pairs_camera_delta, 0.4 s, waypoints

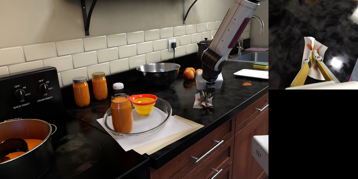R 328 47 1075, 11 59 80, 99 -5 -10, 2. Camera 409, -7 -95 -30

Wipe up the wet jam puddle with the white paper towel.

position x=+0 y=+4 z=-6 rotation rx=+0.0 ry=+0.1 rz=-0.1 grip=+3
